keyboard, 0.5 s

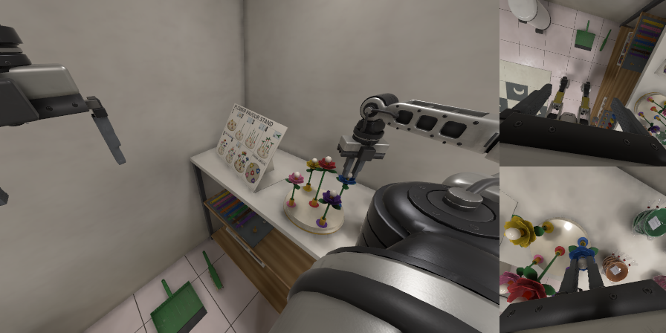R 323 325 428, 1 100 3, 99 -1 -15, 16. L -247 133 179, 0 100 0, 71 0 71, 110. Base. Head -45 35. Camera 504, 0 57 82, 100 0 0

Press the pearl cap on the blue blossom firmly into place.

R> d2 w3 k1 j1 x16
